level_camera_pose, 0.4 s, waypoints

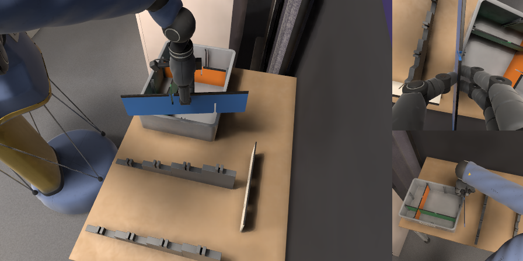R -41 649 557, 2 100 7, -2 -7 100, 0, tips 0 -10 176, 15 10 178, -15 10 177. Base. Camera 928, -1 83 55, 100 2 0
R490662389502600507498493600000t500500500i500500500m500500500 B500500500

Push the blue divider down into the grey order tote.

R492663406498600507454493588000t500521489i500483492m500483492
